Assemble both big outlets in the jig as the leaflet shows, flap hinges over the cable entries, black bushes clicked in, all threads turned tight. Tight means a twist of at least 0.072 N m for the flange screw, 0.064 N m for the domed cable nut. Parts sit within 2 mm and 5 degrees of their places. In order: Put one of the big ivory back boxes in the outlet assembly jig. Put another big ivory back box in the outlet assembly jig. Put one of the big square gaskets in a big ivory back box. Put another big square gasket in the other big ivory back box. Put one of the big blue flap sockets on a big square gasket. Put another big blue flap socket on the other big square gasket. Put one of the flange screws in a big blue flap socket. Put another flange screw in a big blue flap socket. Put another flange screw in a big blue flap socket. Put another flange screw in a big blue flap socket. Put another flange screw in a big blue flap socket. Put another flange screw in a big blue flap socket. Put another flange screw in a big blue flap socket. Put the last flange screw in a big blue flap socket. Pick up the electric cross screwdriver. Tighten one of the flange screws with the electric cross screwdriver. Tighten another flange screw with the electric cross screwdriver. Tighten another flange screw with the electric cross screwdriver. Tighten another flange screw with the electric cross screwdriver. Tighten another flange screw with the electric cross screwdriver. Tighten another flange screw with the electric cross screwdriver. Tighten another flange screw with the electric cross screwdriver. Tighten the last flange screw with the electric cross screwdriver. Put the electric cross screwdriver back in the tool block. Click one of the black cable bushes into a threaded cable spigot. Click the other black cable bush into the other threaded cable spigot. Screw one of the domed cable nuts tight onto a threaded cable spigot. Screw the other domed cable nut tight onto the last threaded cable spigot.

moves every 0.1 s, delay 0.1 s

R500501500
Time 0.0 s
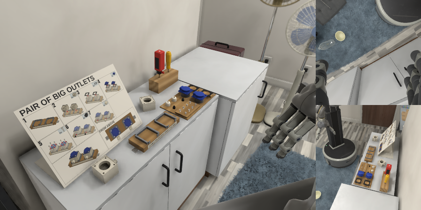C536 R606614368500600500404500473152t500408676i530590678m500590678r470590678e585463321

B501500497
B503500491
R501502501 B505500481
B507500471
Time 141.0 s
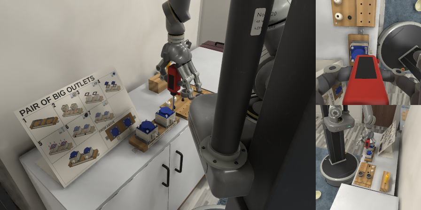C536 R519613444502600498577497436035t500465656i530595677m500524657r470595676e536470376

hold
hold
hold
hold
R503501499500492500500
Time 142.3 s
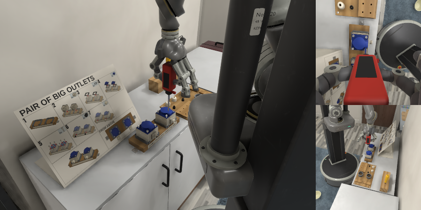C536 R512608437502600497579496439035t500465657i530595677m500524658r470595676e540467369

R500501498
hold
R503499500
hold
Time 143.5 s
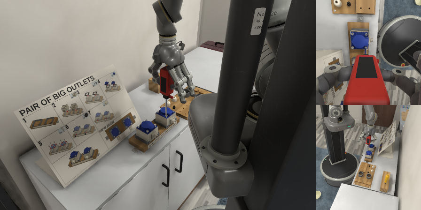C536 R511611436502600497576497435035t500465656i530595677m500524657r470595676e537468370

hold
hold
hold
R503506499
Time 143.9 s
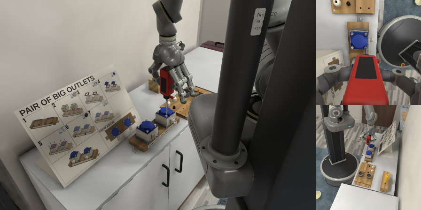C536 R511611435502600497576496435035t500465656i530595677m500524657r470595676e537469370

hold
R503506498
hold
R502506500
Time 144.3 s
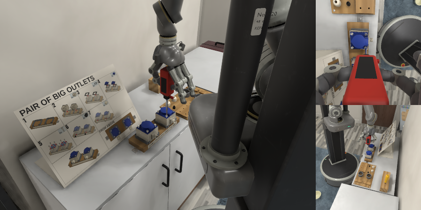C536 R511612435502600497576496435035t500465656i530595677m500524657r470595676e537469370

R503507499
hold
R502506499500501499500
hold
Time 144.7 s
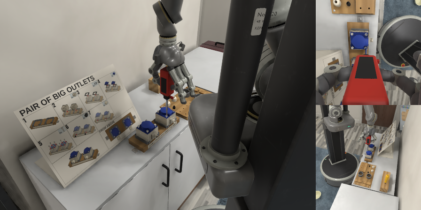C536 R511612435502600497576496435035t500465656i530595676m500524657r470595676e536469371

R503507498
hold
hold
hold
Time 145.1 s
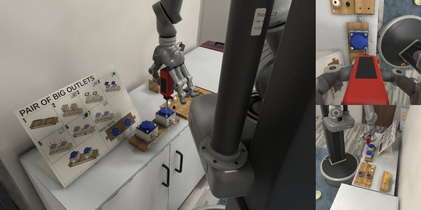C536 R511612435502600497576496435035t500465656i530595677m500524657r470595676e536469370

R503507498
hold
hold
hold
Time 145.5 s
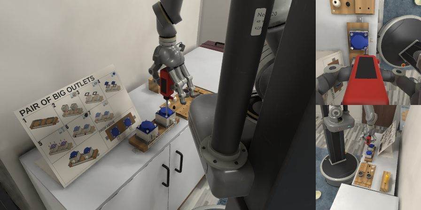C536 R511612435502600497576496435035t500465657i530595676m500524657r470595676e536469371

R503505499
R503506499
hold
R502507499
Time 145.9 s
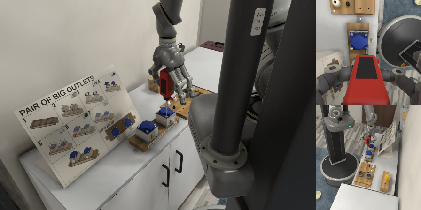C536 R511613436502600497576496435035t500465656i530595677m500524657r470595676e535469371

hold
hold
hold
R503506499500501500500
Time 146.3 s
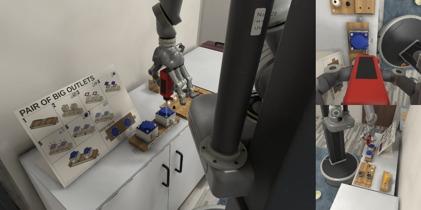C536 R511613436502600497576496435035t500465656i530595677m500524657r470595676e535469371

R503507499
hold
R500501498500500500500
hold
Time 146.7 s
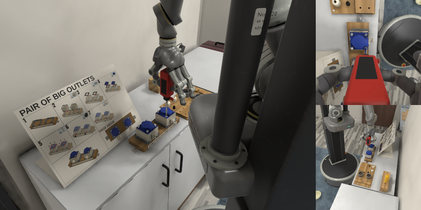C536 R511613435502600497576497435036t500465656i530595677m500525657r470595676e535469371

hold
hold
hold
R503501500500492500500
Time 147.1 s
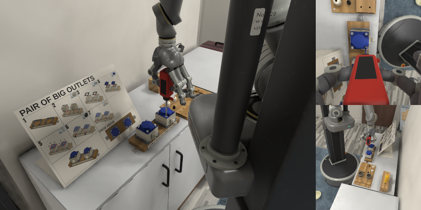C536 R511613435502600497577496436035t500466657i530595677m500524657r470595676e536469371

R503499500500483500500
R502492500500488500500
R499484502500498500500
R491483510500507500500
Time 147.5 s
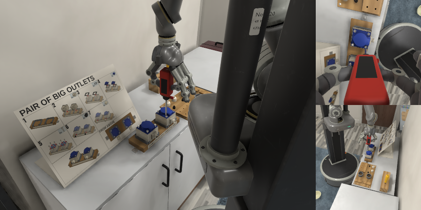C536 R511611435503600497586496449035t500465657i530595676m500524658r470595676e538468371

R483488517501512500500
R483500517501511500500
R488509511500508500500
R495508505
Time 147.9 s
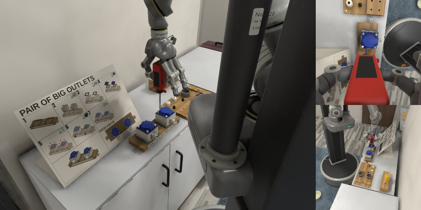C536 R503608442502600496578496437035t500465657i530595677m500524658r470595676e534470371

R500502502501501501500
hold
R503499499
hold
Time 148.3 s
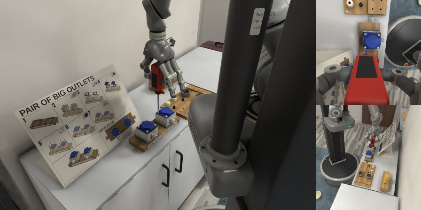C536 R502610443502600497576496435035t500465657i530595677m500524658r470595676e531472373

R501502499
R501504499
R502505500
R502506500500501500500
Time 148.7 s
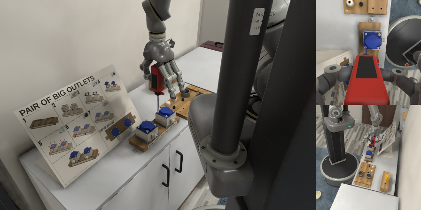C536 R502611443502600497576497435035t500466657i530595677m500524658r470595676e530472373

R502507499
R502508499
hold
hold
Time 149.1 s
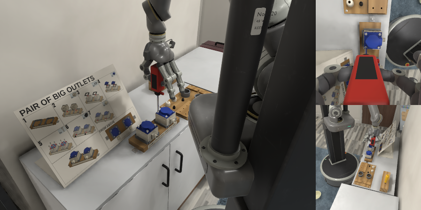C536 R502612443501600497576497435035t500466656i530595677m500524657r470595676e529473374

hold
hold
hold
R503508499
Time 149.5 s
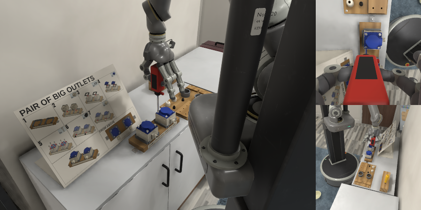C536 R502612443501600497576497435035t500465656i530595677m500524657r470595676e529473374

hold
hold
hold
hold
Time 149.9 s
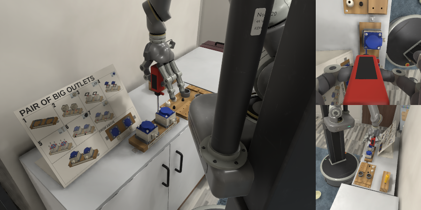C536 R502612443501600497576497435035t500465656i530595677m500524657r470595676e529473374

hold
hold
R503507499
hold
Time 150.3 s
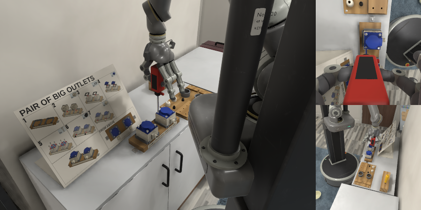C536 R502612443501600497576497435035t500465656i530595677m500524657r470595676e529473374

R503508499
R503508499500501499500
hold
R502507498
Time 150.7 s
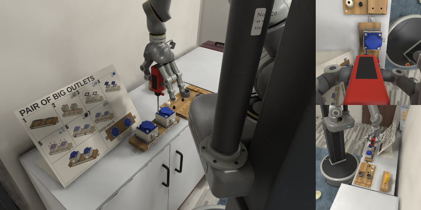C536 R502613443501600497575497434035t500465656i530595677m500524657r470595676e529473374

hold
R503507499
R503507499
R503508499
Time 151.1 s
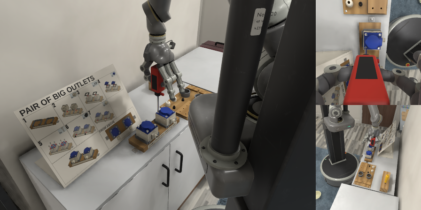C536 R502613443502600497575497434035t500465656i530595677m500524657r470595676e529473374

hold
hold
hold
hold
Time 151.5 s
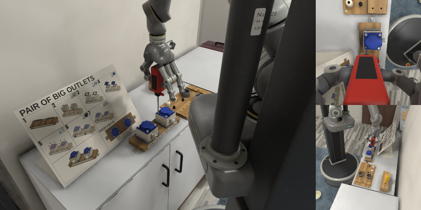C536 R502613443501600497575497434035t500465656i530595677m500524657r470595676e529473374

hold
hold
R502507499
hold
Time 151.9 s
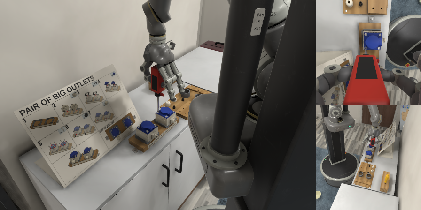C536 R502613443502600497576497435035t500465656i530595677m500524657r470595676e529473374

R501501498500500500500
hold
hold
hold
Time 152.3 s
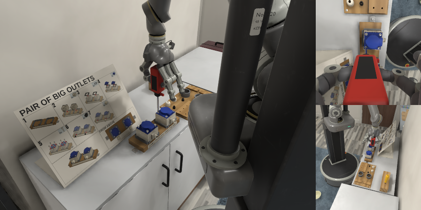C536 R502613443501600497576497436035t500465657i530595677m500524657r470595676e529473374

hold
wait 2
R502503499
R502505499
R502507499
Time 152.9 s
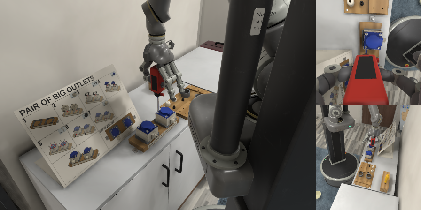C536 R502613443502600497577497436035t500465657i530595677m500524657r470595676e529473374

R502508498
R503508498500503500500
hold
hold
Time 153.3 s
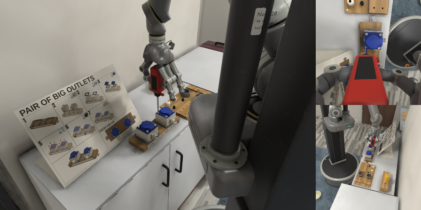C536 R502613443501600497577497436036t500465656i530595677m500524657r470595676e529473374

hold
R502507499
hold
R502508499
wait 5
R502503499500499500500
R502498499501495500500
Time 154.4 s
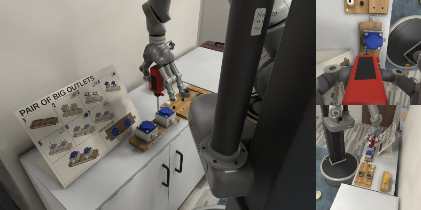C536 R502613443501600497576497436036t500465656i530595677m500524657r470595676e529473374

R502495500501489500500
R502492499501485500500
R499488496500491500500
R494486489500500500500
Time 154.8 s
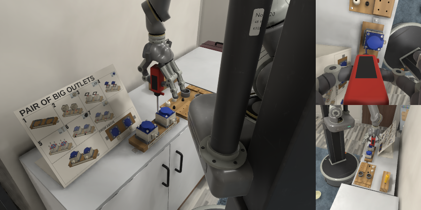C536 R502611443502600498586497449035t500465657i530595677m500524658r470595676e532472374

R484489477500508500500
R476495467500512499500
R478501469500511499500
R484506477501508500500
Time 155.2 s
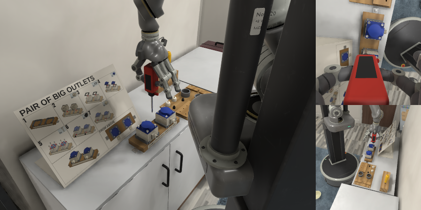C536 R495608434502600497581497442035t500465657i530595677m500524658r470595676e533470367

R493504489
R500500497500501500500
hold
hold
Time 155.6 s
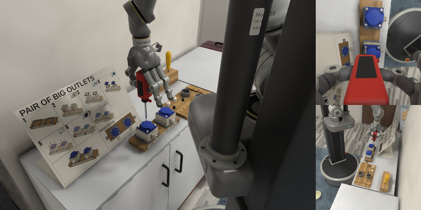C536 R490610427503600497577496436035t500465657i530595677m500524658r470595676e531471363

R502499499
R502501498
R502504498
R502505499
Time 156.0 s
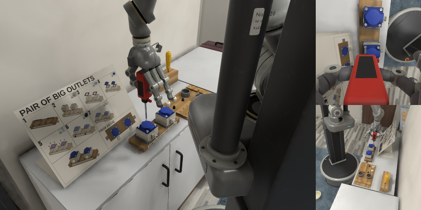C536 R490610427503600497577496436035t500465657i530595677m500524658r470595676e531471364

R502505499
R502506499
R502507499
R502506499
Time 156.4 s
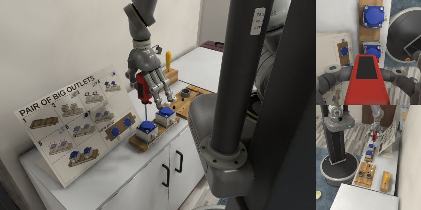C536 R490612427502600497577497436035t500466657i530595677m500524657r470595676e529472364

R503507499
hold
hold
hold
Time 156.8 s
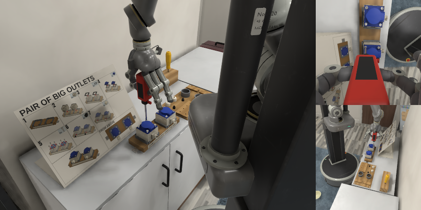C536 R490612427502600497577497436035t500465656i530595677m500524657r470595676e529472364

hold
hold
R503507499
hold
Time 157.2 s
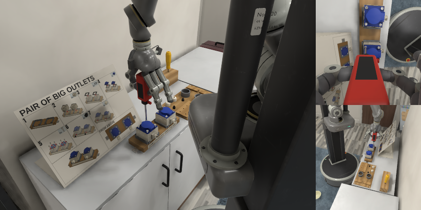C536 R490612427502600497577497436035t500465656i530595677m500524657r470595676e529472364

hold
hold
R503507499500501500500
hold
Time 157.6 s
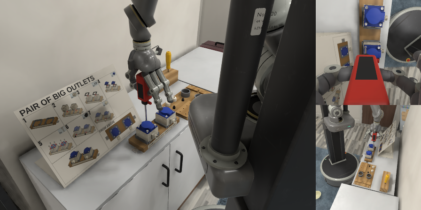C536 R490612427502600497577497436035t500465656i530595677m500524657r470595676e529472364

hold
hold
hold
hold
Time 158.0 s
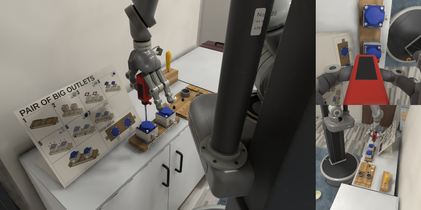C536 R490613427501600497576497436035t500465656i530595677m500524657r470595676e529472364

R502507500
hold
hold
hold
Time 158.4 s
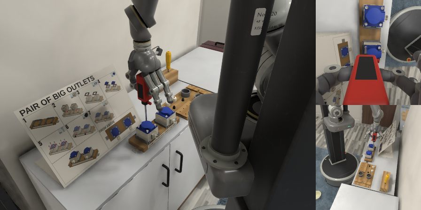C536 R490613427501600497576497435035t500465656i530595677m500524657r470595676e529472364

hold
hold
hold
R503507499
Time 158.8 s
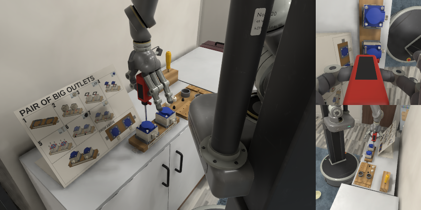C536 R490613427502600497576497435035t500465656i530595677m500524657r470595676e529472364

R503507499500501499500
hold
hold
hold
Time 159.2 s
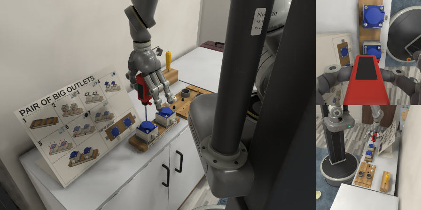C536 R490613427502600497576497435035t500465656i530595677m500524657r470595676e528472364

hold
hold
hold
R501500498500501500500
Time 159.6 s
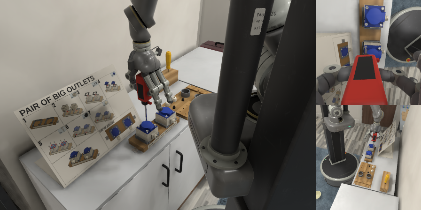C536 R489613427502600497577497436036t500465656i530595677m500524657r470595676e528472365

hold
hold
hold
hold
R502501499500492500500
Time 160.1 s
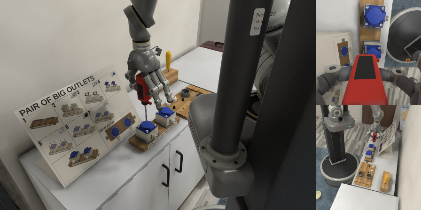C536 R489613427502600497577496437036t500465657i530595677m500524658r470595676e529472364

R503499499500483500500
R504493499500488501500
R506488497
R514487490500507500500
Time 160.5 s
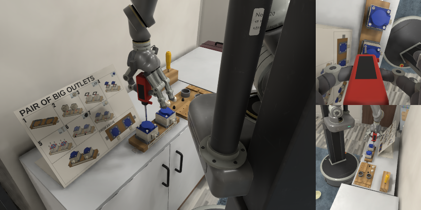C536 R490612427502600497587496451035t500465657i530595677m500524658r470595676e531471365

R522492484500513500500
R522498484500513501500
R519502487500510500500
R512502493500506500500
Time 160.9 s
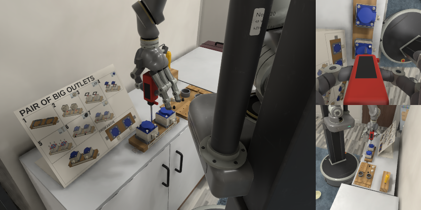C536 R497609421501600496579497439035t500465657i530595677m500524658r470595676e539467363

hold
hold
hold
R502499499
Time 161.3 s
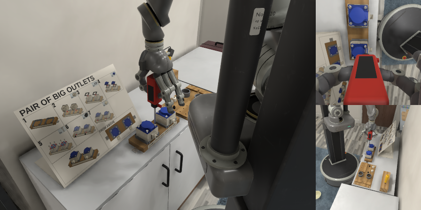C536 R499610420501600496576497435035t500465657i530595677m500524658r470595676e540466362

R502501500
R501504501
R501505501
R502507500
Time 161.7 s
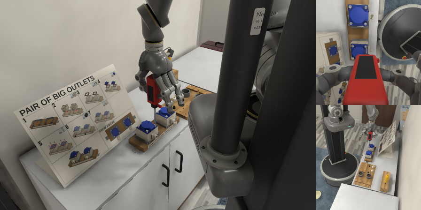C536 R499611420501600495576497435035t500465657i530595677m500524657r470595676e539467363

hold
R503506499501500499500
R503506499
hold
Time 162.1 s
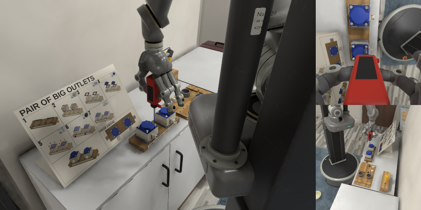C536 R499611420500600496576497435035t500465656i530595677m500524657r470595676e538467363

hold
R503506499
hold
hold
